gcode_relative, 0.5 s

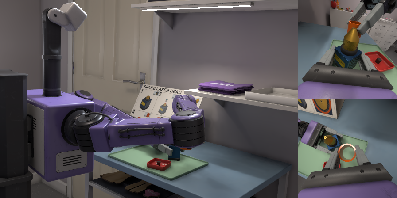R 560 -172 109, 48 34 -81, 58 -81 0, 48. L 570 -105 46, 6 -98 -20, -100 -6 0, 70. Base. Camera -434 -1113 499, 63 76 -16, 77 -63 5

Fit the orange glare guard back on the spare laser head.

T1 G91 G1 X9.4 Y64.5 Z28.8 A0.2 B0.2 C-3.0 S38.1
T2 G91 G1 X0.0 Y0.0 Z0.0 A0.0 B0.0 C0.0 S60.4
